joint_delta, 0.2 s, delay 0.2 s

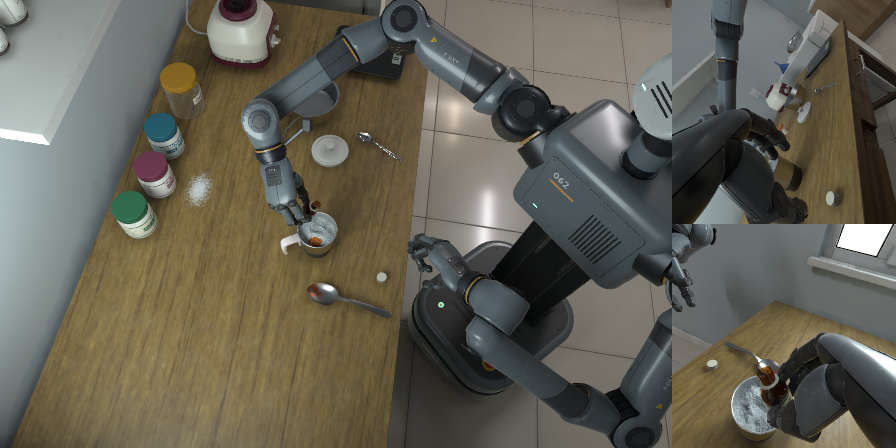R joints 66 96 -90 79 -24 71 113, 499 -379 909, -31 28 -91, 64 77 2, 24, tips 17 26 123, 25 68 124, 6 65 125, -14 43 56. L joints 32 30 -39 118 -108 59 131, 371 -127 904, 28 -41 -87, 28 90 -34, 59, tips 16 -9 123, 27 -85 125, 6 -85 124, -13 -40 66. Torso joints 556. Camera 783 83 1920, -28 -35 -89, -81 58 3

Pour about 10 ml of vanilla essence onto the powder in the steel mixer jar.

R425558475539582584486485t504535486i499482495m500482492r500500500 L500500500499500500500501t500500500i500499500m500500500r500500500
